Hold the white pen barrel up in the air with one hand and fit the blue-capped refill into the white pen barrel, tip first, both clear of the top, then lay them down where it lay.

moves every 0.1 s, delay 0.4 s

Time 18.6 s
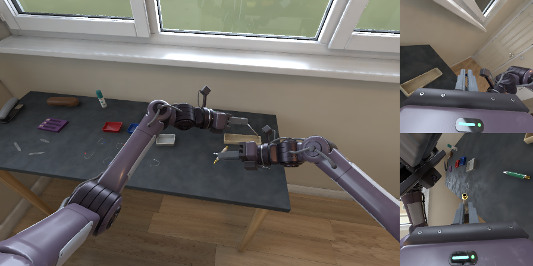C546 R517636353413541526547586522009e602596263 L540617376594527519531446422005e443606295

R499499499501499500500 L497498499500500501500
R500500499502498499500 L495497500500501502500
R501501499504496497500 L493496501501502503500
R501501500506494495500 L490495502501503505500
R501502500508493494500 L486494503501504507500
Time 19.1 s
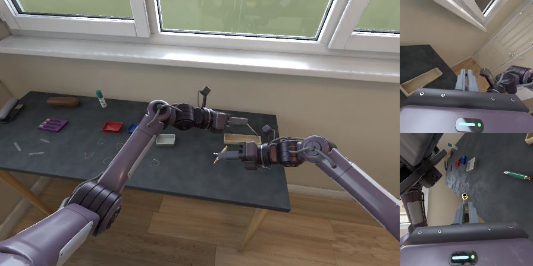C546 R517636353413541526547585523009e602596264 L539617376594527519531446422005e443606295

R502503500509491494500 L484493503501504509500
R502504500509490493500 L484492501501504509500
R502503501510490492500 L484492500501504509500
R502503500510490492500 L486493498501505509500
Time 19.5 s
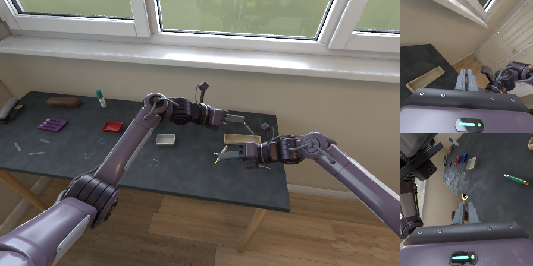C546 R517637353413543523549582530009e601594266 L537615377593531517532449420005e441603298

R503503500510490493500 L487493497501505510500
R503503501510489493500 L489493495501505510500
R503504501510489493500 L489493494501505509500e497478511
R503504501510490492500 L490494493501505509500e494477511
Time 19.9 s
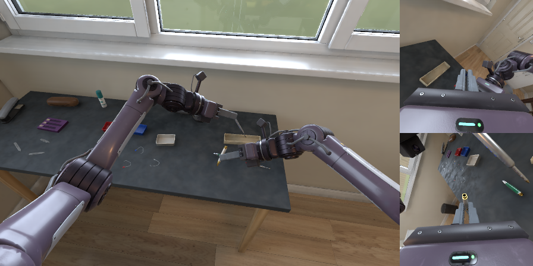C546 R518639354415551517551569551009e601589270 L529612378589545511533455417005e438595303

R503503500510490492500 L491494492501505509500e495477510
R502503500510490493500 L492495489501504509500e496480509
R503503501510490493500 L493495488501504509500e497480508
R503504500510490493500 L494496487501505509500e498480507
